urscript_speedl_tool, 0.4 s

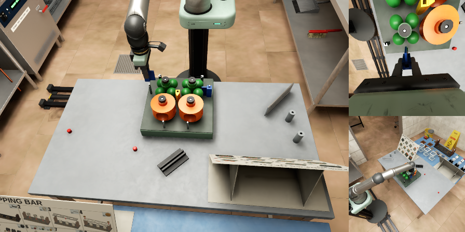R -169 717 727, 1 100 0, -10 0 -100, 21. Base. Camera 912, -6 82 57, 100 7 0

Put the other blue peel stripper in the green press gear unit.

speedl(in_tool([-0.004, -0.002, 0.042, 0.00, 0.00, 0.00]), a=5)
rq_move(229)
set_base([0.000, 0.000, 0.000])
